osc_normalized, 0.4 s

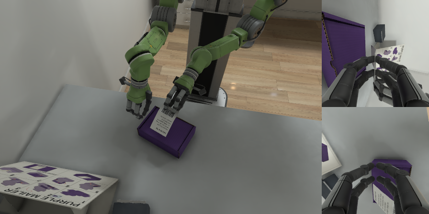R 629 -188 941, 21 -6 -98, -94 26 -21, 4, tips 19 -10 146, 18 10 147, -18 10 147, -18 -10 147. L 589 -67 956, 89 -26 -37, 36 -10 93, 0, tips 18 4 145, 18 -6 145, -18 -5 145, -18 5 145. Base. Camera 1038 59 1643, -54 -20 -82, -30 95 -3

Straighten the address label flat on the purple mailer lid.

[0.014, -0.016, -0.013, 0.003, 0.002, 0.000, 0.94, 0.000, 0.000, 0.000, 0.000, 0.000, 0.000, 0.000, 0.000, 0.000, 0.000, 0.000, 0.000, 0.015, -0.014, -0.009, 0.003, 0.002, 0.000, 1.00, 0.000, 0.000, 0.000, 0.000, 0.000, 0.000, 0.000, 0.000, 0.000, 0.000, 0.000, 0.000, -0.013, 0.016, 0.014]
